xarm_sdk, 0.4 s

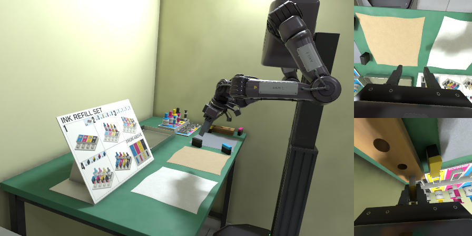R 426 -364 67, 66 -25 -71, 36 93 1, 16. L 319 252 171, 34 -3 -94, 8 100 0, 55. Base. Camera 106 1344 499, 29 -93 -25, -94 -32 9
right.set_servo_cartesian([425.7, -363.6, 66.9, 179.5, 45.1, 158.6])
right.set_gripper_position(124)
left.set_servo_cartesian([319.3, 252.1, 170.7, -179.9, 20.1, 175.2])
left.set_gripper_position(421)
base.move(0.0, 0.0, 0.0)

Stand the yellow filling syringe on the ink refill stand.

right.set_servo_cartesian([436.0, -357.6, 101.9, 179.6, 45.0, 160.4])
right.set_gripper_position(92)
left.set_servo_cartesian([319.0, 252.3, 170.8, -179.9, 20.1, 175.2])
base.move(0.1, 0.0, 0.0)
